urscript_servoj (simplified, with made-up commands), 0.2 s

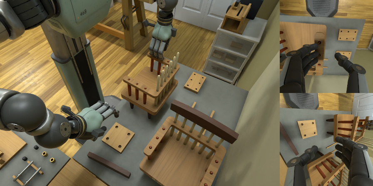R joints 108 84 -110 112 -66 35 34, 428 -317 262, 0 64 -77, 0 77 64, 46, tips 0 -32 145, 23 32 146, 0 32 146, -23 31 146. L joints 122 25 -115 124 -65 18 95, 417 91 271, 0 0 -100, 4 100 0, 44, tips 0 32 145, 23 -30 147, 0 -30 147, -23 -30 147. Torso joints 814. Base. Camera 694 -522 823, -33 52 -79, 84 54 0
right: servoj([1.8804, 1.4716, -1.9207, 1.9502, -1.1471, 0.6169, 0.5936])
right: rq_move(162)
right: set_thumb([0.000, -0.032, 0.145])
right: set_index([0.023, 0.032, 0.146])
right: set_middle([0.000, 0.032, 0.146])
right: set_ring([-0.023, 0.031, 0.146])
left: servoj([2.1291, 0.4388, -2.0043, 2.1703, -1.1358, 0.3118, 1.6544])
left: rq_move(166)
left: set_thumb([0.000, 0.032, 0.145])
left: set_index([0.023, -0.030, 0.147])
left: set_middle([0.000, -0.030, 0.147])
left: set_ring([-0.023, -0.030, 0.147])
set_torso([0.814])
set_base([0.000, 0.000, 0.0000])

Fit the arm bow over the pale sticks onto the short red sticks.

right: servoj([1.8798, 1.4690, -1.9212, 1.9472, -1.1468, 0.6176, 0.5934])
right: rq_move(161)
right: set_middle([0.000, 0.031, 0.146])
left: servoj([2.1059, 0.4343, -2.0188, 2.1684, -1.1321, 0.2836, 1.6507])
left: rq_move(165)
left: set_middle([0.000, -0.031, 0.147])
set_base([0.000, 0.000, -0.0002])
